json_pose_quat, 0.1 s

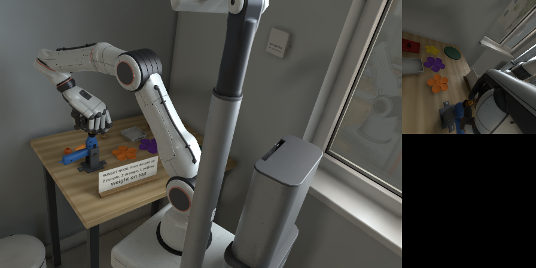R 578 -84 156, 0 1 -100, -89 -46 0, 10, tips 24 45 155, 25 90 157, 9 61 103, -14 56 89, -31 57 82. Base. Camera -293 641 859, 42 -75 -50, -81 -56 16
{"arm": {"position": [0.578, -0.084, 0.156], "rotation": [0.003, -0.854, 0.520, 0.003], "gripper": 0.010, "thumb": [0.024, 0.045, 0.155], "index": [0.025, 0.090, 0.157], "middle": [0.009, 0.061, 0.103], "ring": [-0.014, 0.056, 0.089], "little": [-0.031, 0.057, 0.082]}, "base": [0.000, 0.000, 0.000]}

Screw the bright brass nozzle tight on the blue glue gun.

{"arm": {"position": [0.576, -0.086, 0.157], "rotation": [-0.004, -0.951, 0.309, 0.001], "gripper": 0.009, "thumb": [0.024, 0.044, 0.155], "index": [0.024, 0.089, 0.156], "middle": [0.008, 0.061, 0.105], "ring": [-0.014, 0.057, 0.092], "little": [-0.031, 0.057, 0.083]}}
